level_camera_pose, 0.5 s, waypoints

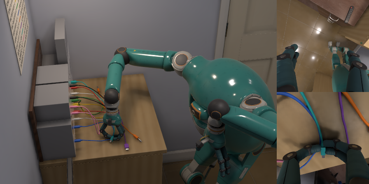R -141 1304 1428, -2 99 -17, 98 -2 -22, 5, tips 0 -12 128, 12 8 129, -12 11 130. L 258 1043 1027, 0 100 0, -53 0 85, 126, tips 0 75 145, 12 -74 147, -12 -74 147. Base. Camera 1305, -1 58 81, 100 1 0
R465826607498599483598498478005t500500500i500500500m500500500 L564761507500600500447500585126t500500500i500500500m500500500 B500500500

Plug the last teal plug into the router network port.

R465823607498599483598498478000t500521485i500483489m500479487
